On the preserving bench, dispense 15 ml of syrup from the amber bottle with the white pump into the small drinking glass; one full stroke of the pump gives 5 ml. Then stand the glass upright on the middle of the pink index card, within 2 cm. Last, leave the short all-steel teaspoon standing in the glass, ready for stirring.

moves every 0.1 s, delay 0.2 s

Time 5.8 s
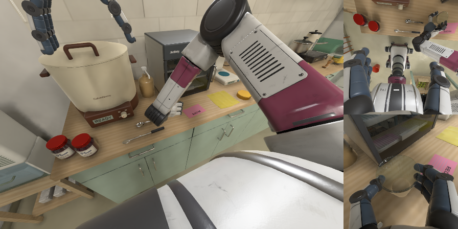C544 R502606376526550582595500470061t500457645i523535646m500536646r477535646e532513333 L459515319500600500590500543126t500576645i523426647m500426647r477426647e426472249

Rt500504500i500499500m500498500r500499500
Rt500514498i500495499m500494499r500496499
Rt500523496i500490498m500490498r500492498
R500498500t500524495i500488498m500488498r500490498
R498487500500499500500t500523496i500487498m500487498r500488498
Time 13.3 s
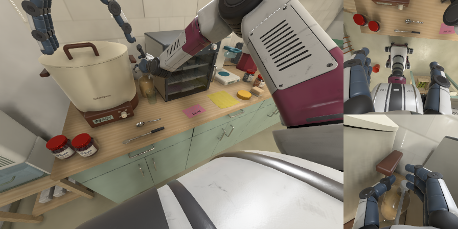C544 R456562414443520580570462560021t500480644i523518646m500519647r477518647e540502330 L459515319500600500590500543126t500576645i523426647m500426647r477426647e426472249

R499500501500499500500
R496502508
R494504513500500501500
R494506512
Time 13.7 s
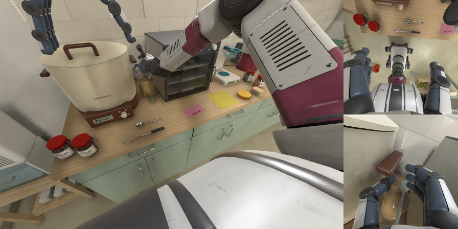C544 R455562416442520579570462561022t500480645i523519647m500519646r477519646e539503331 L459515319500600500590500543126t500576645i523426647m500426647r477426647e426472249

R496508507
R499508503
R500510501
R500514500
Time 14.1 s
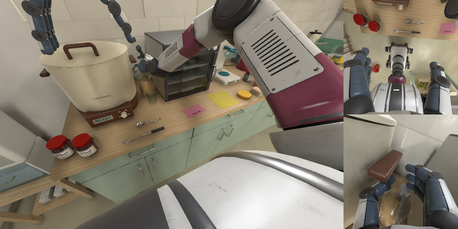C544 R453565419442520579570462560022t500480645i523519647m500519646r477519646e537508332 L459515319500600500590500543126t500576645i523426647m500426647r477426647e426472249

R500519500
R500520501
R501519501r500498500
R501518501
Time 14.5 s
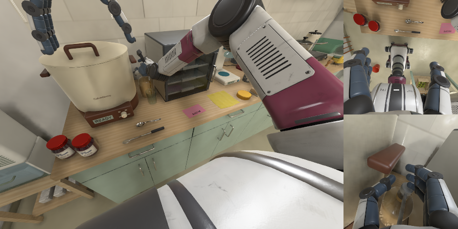C544 R453569419442518580570462560022t500480645i523519647m500519646r477521646e537512334 L459515319500600500590500543126t500576645i523426647m500426647r477426647e426472249

Rr500495500
hold
Rr500493499
Rr500492499
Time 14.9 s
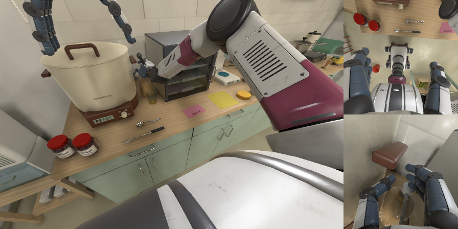C544 R452570419442517580570460559022t500480645i523519647m500519646r477523647e536512335 L459515319500600500590500543126t500576645i523426647m500426647r477426647e425472250

Rr500491499
Rr500490499
R503511503
R502502503r500489498
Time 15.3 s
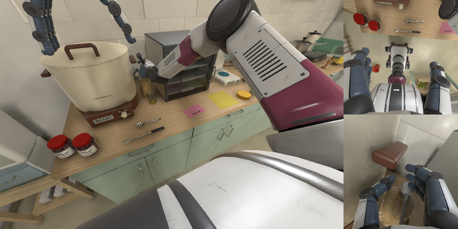C544 R453570419442517580570460559022t500480645i523519647m500519646r477523647e536512335 L459515319500600500590500543126t500576645i523426647m500426647r477426647e425472250

R502493503
R501485502
R500487500r500492498
R499492500r500494498
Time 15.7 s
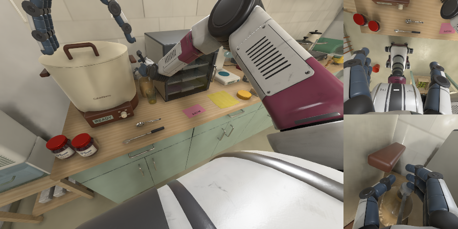C544 R453567419443519580570461560022t500480645i523519647m500519646r477518647e537508332 L459515319500600500590500543126t500576645i523426647m500426647r477426647e426472249

R500500501r500501500
R500508500r500506501
R500515500r500507501
R500519500r500506501
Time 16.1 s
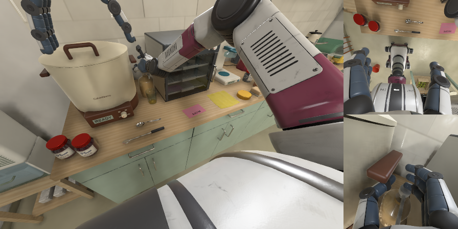C544 R453565419442520579570462560022t500480645i523519647m500519646r477513645e538508332 L460514319500600500590500543126t500576645i523426647m500426647r477426647e426472249

R501521501r500505501
R501520502
R502519502r500503501
hold
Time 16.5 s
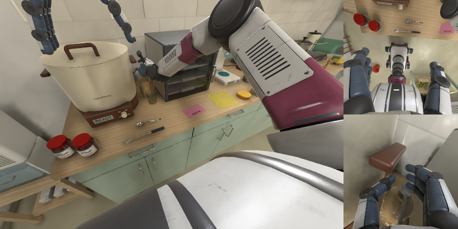C544 R453569419442518580570461560022t500480645i523519647m500519646r477519646e537512335 L459515319500600500590500543126t500576645i523426647m500426647r477426647e426472250

R503518504496500500500r500500501
Rr500499501
Rr500498501
R503514504
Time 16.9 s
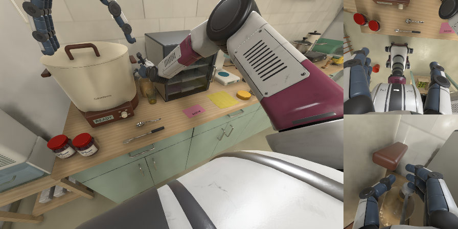C544 R452570419442517580570460559022t500480645i523519647m500519646r477522646e537512335 L459515319500600500590500543126t500576645i523426647m500426647r477426647e426472250

R503507504r500497501
R503498504r500497501
R503489504
R501485502r500499500
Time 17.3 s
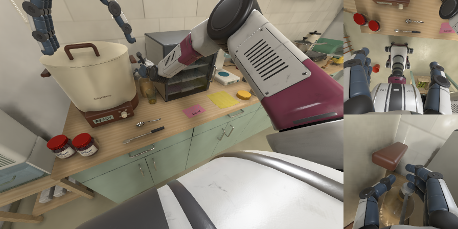C544 R453568419442519579570461560022t500480645i523519647m500519646r477519647e537510334 L459515319500600500590500543126t500576645i523426647m500426647r477426647e426472249

R500489501
R500496500
R500505500r500501500
R500513500
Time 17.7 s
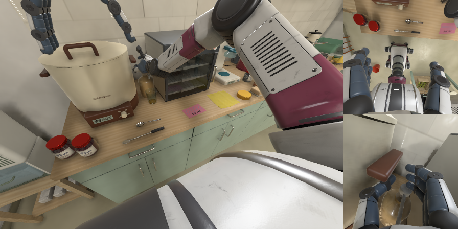C544 R453564419442520579570463561022t500480645i523519647m500519646r477518647e538507332 L460514319500600500590500543126t500576645i523426647m500426647r477426647e426472249

R500518500
R500520500
R500520501
R501519501r500499499
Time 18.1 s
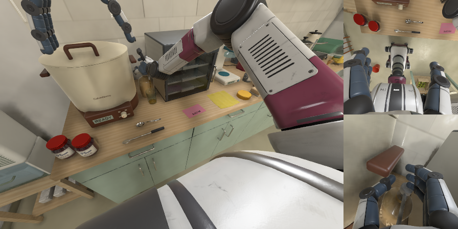C544 R453568419442519579570462560022t500480645i523519647m500519646r477520647e537511334 L460515319500600500590500543126t500576645i523426647m500426647r477426647e426472249

R501518502
hold
R503517503r500495499
hold
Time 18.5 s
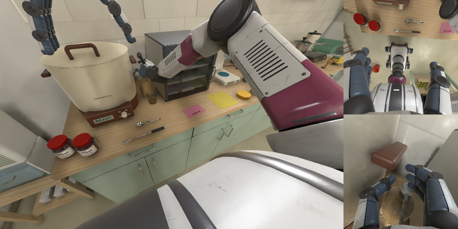C544 R452570420442517580570461559022t500480645i523519647m500519646r477523647e537513335 L459515319500600500590500543126t500576645i523426647m500426647r477426647e426472250

Rr500494499
R503510503r500493499
R503500503r500492499
R503490503
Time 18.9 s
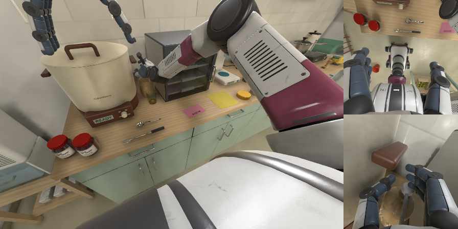C544 R453570419442517580570460559022t500480645i523519647m500519646r477523647e537512335 L459515319500600500590500543126t500576645i523426647m500426647r477426647e426472250

R501482501r500494499
R500485500r500495500
Rr500498500
R500499500r500503501
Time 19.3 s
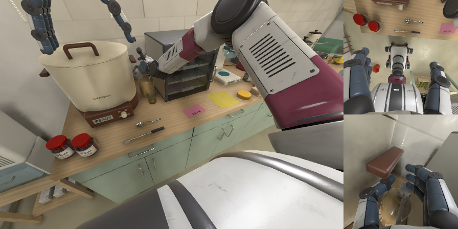C544 R453564419442520579570462561022t500480645i523519647m500519646r477516646e538507332 L460514319500600500590500543126t500576645i523426647m500426647r477426647e426472249

hold
Rt500498500i500502500m500501500r500505500
R506500492t500490500i500510500m500510500r500512500
R514501482t500482500i500518500m500518500r500518500e511486495
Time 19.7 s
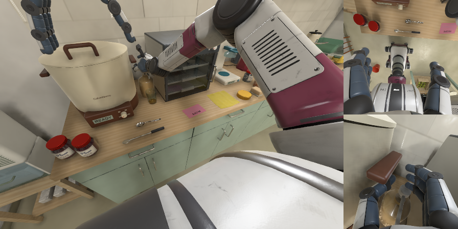C544 R453563419442520579570463561022t500480645i523519647m500519647r477518647e538507332 L460514319500600500590500543126t500576645i523426647m500426647r477426647e426472249

R521502472500501500500t500475501i500521501m500521501r500524501
R526503465500504500500t500475500i500523500m500523500r500523500
R526509461499510500500t500482500r500517500
R525516461497516501500i500510499m500510499
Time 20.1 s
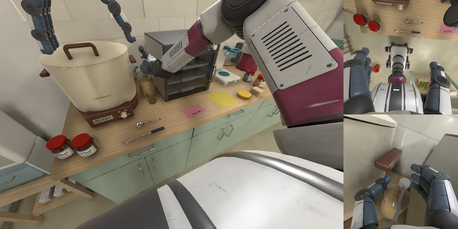C544 R460563410443520580571463560057t500462645i523537647m500537647r477537647e544499329 L459515319500600500590500543126t500576645i523426647m500426647r477426647e426472249

R520526465494519502500
R516535470490519504500
R510543477487516507500
R505547483484513509500
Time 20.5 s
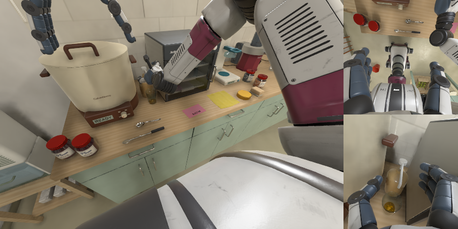C544 R470572394462524589584468544083t500449645i523549647m500549647r477549647e539496326 L460515319500600500590500543126t500576645i523426647m500426647r477426647e426472249

R503548486483511509500
R503546487483510509500
R502539489486508508500
R502529491490506506500
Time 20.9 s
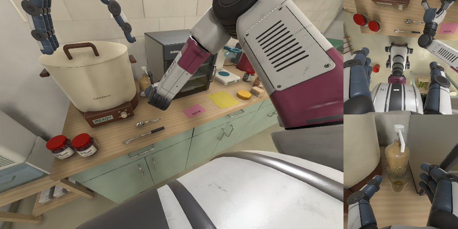C544 R473594386475543587595491531083t500449645i523550647m500550646r477549647e536506331 L459515319500600500590500543126t500576645i523426647m500426647r477426647e426472249

R501516495494503503500
R500506498
hold
hold
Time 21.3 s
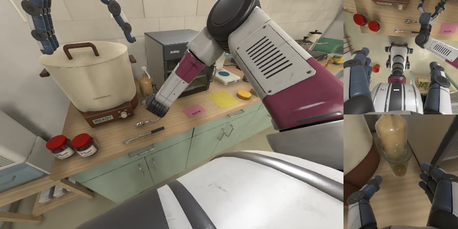C544 R474602384478550584597500526083t500449645i523550647m500550646r477549647e536511333 L459515319500600500590500543126t500576645i523426647m500426647r477426647e426472249

R497505513
R494509524
R493509527
R493506524
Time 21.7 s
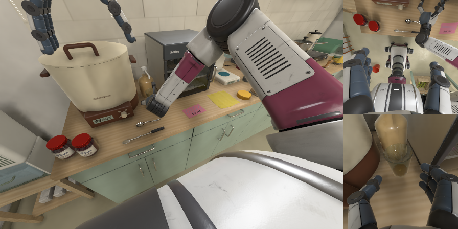C544 R473604387478550584597500526084t500449645i523550647m500550646r477549647e535513334 L459515319500600500590500543126t500576645i523426647m500426647r477426647e426472249

R494503521500500501500
R495502517
R497501510
hold
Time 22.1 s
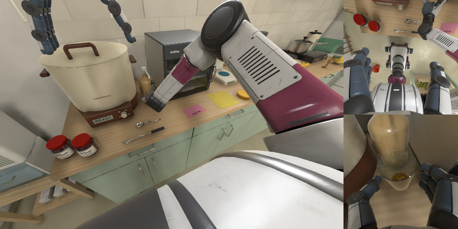C544 R470606398478550584597500526084t500449645i523550647m500550646r477549647e534517335 L459515319500600500590500543126t500576645i523426647m500426647r477426647e426472249

R500500500
hold
Rt500506500i500496500m500496500r500497500
Rt500507500i500495500m500495500r500496500
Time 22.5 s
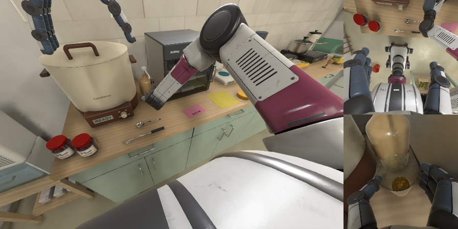C544 R470606399477550584597500526084t500449645i523550647m500550646r477549647e533518335 L459515319500600500590500543126t500576645i523426647m500426647r477426647e426472249

Ri500495500m500495500r500496500
Rt500503500i500495500m500495500r500496500
Ri500495500m500495500r500495500
Ri500495500m500495500
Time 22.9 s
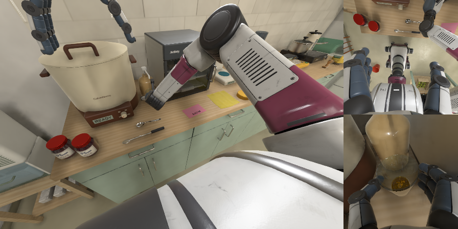C544 R470606399477550584597500526073t500454645i523545646m500545646r477546647e533518335 L459515319500600500590500543126t500576645i523426647m500426647r477426647e426472249

Rt500502500i500495500m500495500r500495500
Rt500504500i500495500m500495500r500495500
Rt500504500i500495500m500495500r500495500
Rt500505500i500495500m500495500r500495500
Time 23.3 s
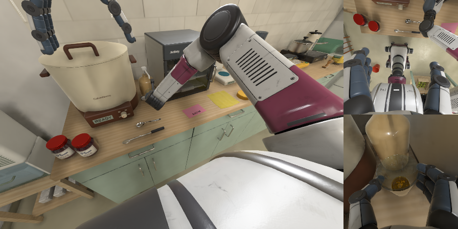C544 R470606399477550584597500526066t500456645i523539646m500539646r477540647e533518335 L459515319500600500590500543126t500576645i523426647m500426647r477426647e426472249

Rt500499500i500495500m500495500r500495500
Ri500495500m500500501r500495500
Ri500499500m500501500r500495500
Ri500501500m500501500r500495500
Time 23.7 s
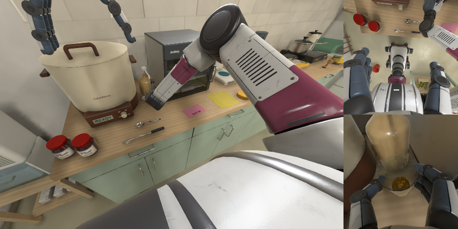C544 R470606399477550584597500526062t500457645i523535647m500536647r477536647e533518335 L459515319500600500590500543126t500576645i523426647m500426647r477426647e426472249

Rr500494500
Rt500503500i500498500m500498500r500498500
Rt500513499i500493499m500493499r500494499
Rt500521496i500489498m500489498r500491497
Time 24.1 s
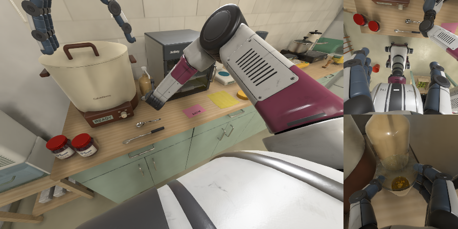C544 R470606399477550584597500526064t500455645i523535647m500537647r477532647e534518335 L459515319500600500590500543126t500576645i523426647m500426647r477426647e426472249

R501498499t500523496i500489498m500489498r500488497
R504490493500501500500t500524496i500487498m500488498r500486497
R508481485500503500500m500487498
R513481474500510500500
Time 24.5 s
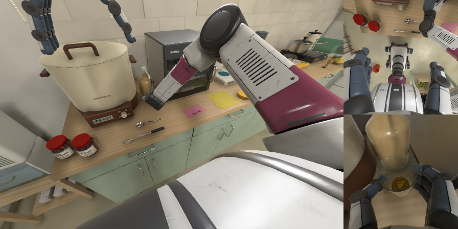C544 R470606398477550584597500526058t500459645i523533646m500535646r477532647e534516335 L459515319500600500590500543126t500576645i523426647m500426647r477426647e426472249

R518486465500517500500
R523490463500520500500
R527492465500521499500
R532494472500521499500
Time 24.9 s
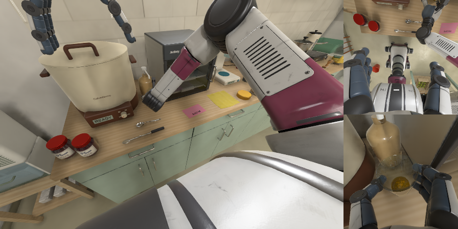C544 R478598384495550586600501505058t500459645i523533647m500534647r477531647e533509331 L459515319500600500590500543126t500576645i523426647m500426647r477426647e426472249

R538497479500522500500
R545499489500522500500
R551501497500521499500
R554502502500521499500
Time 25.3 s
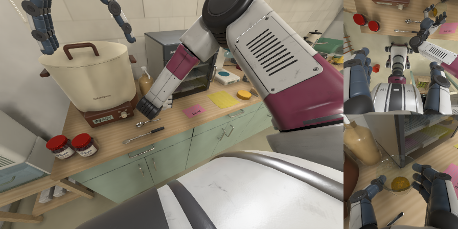C544 R495597375522550584597501475058t500459645i523533647m500534647r477531647e533506331 L459515319500600500590500543126t500576645i523426647m500426647r477426647e426472249

R555503504500522500500
R556503504500522500500
R554503504500520500500
R543502503500516499500
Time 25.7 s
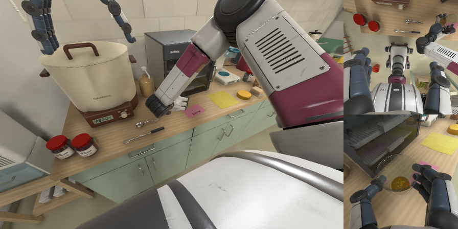C544 R519598376546550573584501446058t500459645i523533647m500534647r477531647e543507333 L459515319500600500590500543126t500576645i523426647m500426647r477426647e426472249

R530501502500512499500
R516500501
R505500501500502500500
hold
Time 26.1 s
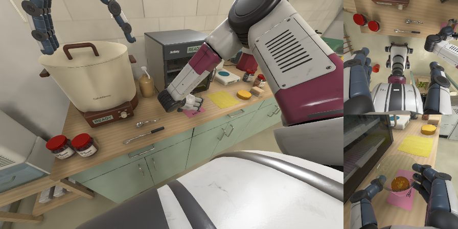C544 R533598377558550564574500433058t500459645i523533647m500534647r477531647e549508334 L459515319500600500590500543126t500576645i523426647m500426647r477426647e426472249

hold
R499509501
R499518502
R499519501
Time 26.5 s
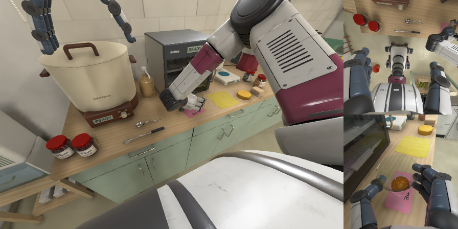C544 R533599377559550564574500432058t500459645i523533647m500534647r477531647e549509334 L459515319500600500590500543126t500576645i523426647m500426647r477426647e426472249

R499514500
R500506500
hold
R500500500
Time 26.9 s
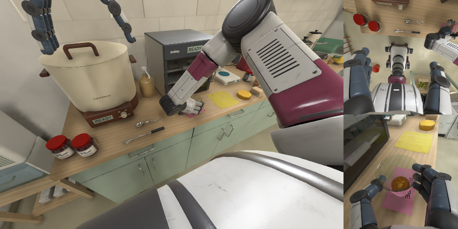C544 R533606377559550564574500432058t500459645i523533647m500534647r477531647e546513336 L459515319500600500590500543126t500576645i523426647m500426647r477426647e426472249

hold
Rt500518497i500492498m500488498r500491498
Rt500513500i500498501m500495501r500498501
Rt500497505i500524503m500508503r500524503
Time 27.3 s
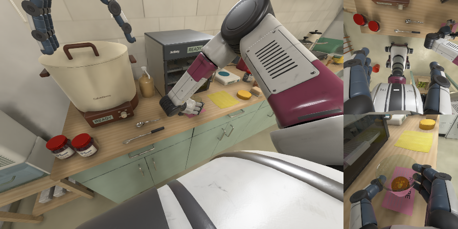C544 R533606378559550564574500432058t500459645i523533647m500534647r477531647e546513336 L459515319500600500590500543126t500576645i523426647m500426647r477426647e426472249

Rt500478504i500555493m500527503r500555493
Rt500469501i500557487m500532500r500565483
Rt500470497i500546481m500526498r500548481
Rm500518496
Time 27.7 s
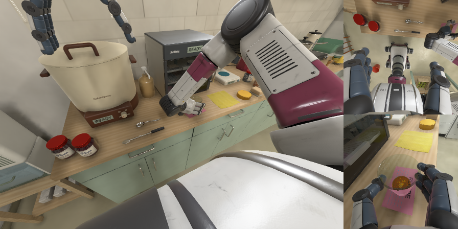C544 R533606378559550564574500432082t500450649i523567648m500550650r477565648e546513336 L459515319500600500590500543126t500576645i523426647m500426647r477426647e426472249

Rt500490496i500513490r500510492
Ri500506495r500505496
R499499498t500501499m500497500
R491495490t500510499m500488500
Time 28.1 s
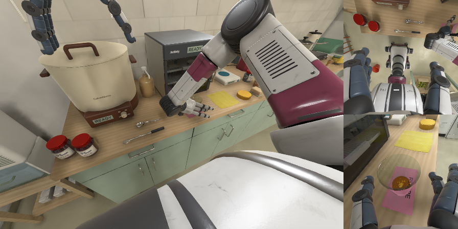C544 R533606378559550564574500432126t500427646i523600631m500573647r477601630e546513336 L459515319500600500590500543126t500576645i523426647m500426647r477426647e426472249

R482490482499501502500t500512500
R472486478496503505500t500511499m500490499
R467487479492504509500t500508499m500490499
R469492488489506513500t500506500m500489500
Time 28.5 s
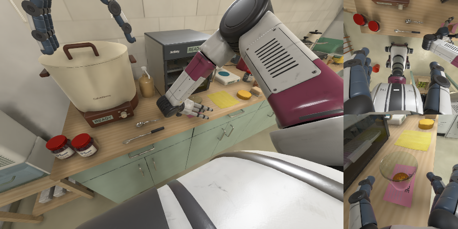C544 R527603372558552562573501431108t500436645i523603629m500562647r477603629e544511335 L459515319500600500590500543126t500576645i523426647m500426647r477426647e426472249

R473498499487508516500t500505500m500488500
R475501505485508518500t500506500m500488498
R475502505485508519500t500507500m500488494
R473501501486508519500t500508500m500487488
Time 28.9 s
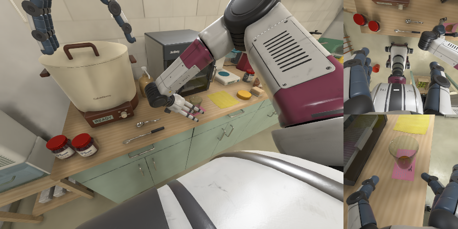C544 R514601368551572547565503424089t500443645i523603629m500549647r477603629e548510335 L459515319500600500590500543126t500576645i523426647m500426647r477426647e426472249

R470500496486508518500t500509500m500487486
R464500488486508518500t500509497m500489489
R459501482486508519500t500509494m500490495
R459507482486508519500t500509491m500491499
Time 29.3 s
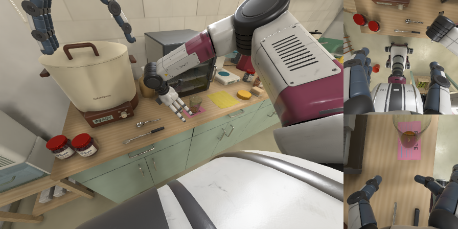C544 R499601365530593520553501415061t500452645i523603629m500531632r477603629e551513336 L459515319500600500590500543126t500576645i523426647m500426647r477426647e426472249

R463513487487507518500t500510488m500490500
R472517493489506515500t500512488m500495499
R482516497492505511500t500510492m500495500
R491509499496502506500t500508496
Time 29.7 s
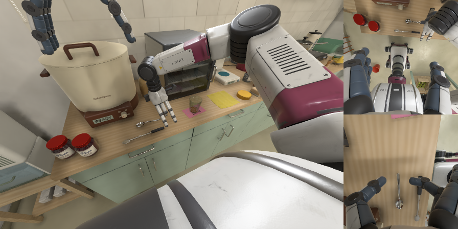C544 R484605359509600502545498411041t500463635i523603629m500521631r477603629e551521339 L459515319500600500590500543126t500576645i523426647m500426647r477426647e426472249

R498503500t500506499m500498500
Rt500506501
Rt500507501
Rt500505500
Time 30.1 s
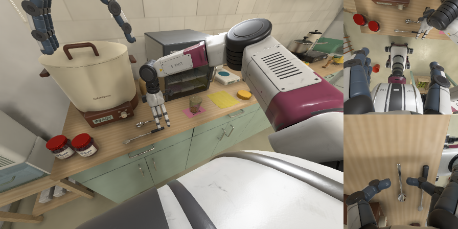C544 R480608359502600496542496410028t500473629i523603629m500518631r477603629e551524340 L459515319500600500590500543126t500576645i523426647m500426647r477426647e426472249

Rt500505500
Rt500501499i500499501m500497499
R500502500t500503498i500496504m500493497r500497502
R500511500t500500499i500500501m500498499r500499500
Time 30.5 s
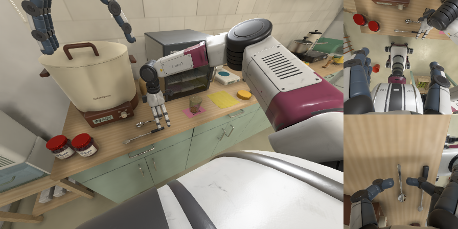C544 R481609359502600496543496410022t500478629i523603629m500518631r477603629e551524340 L459515319500600500590500543126t500576645i523426647m500426647r477426647e426472249

R499521500t500501500i500501499m500502501r500501499
R499522500r500502498
R500518500
R500515500t500501500i500503497
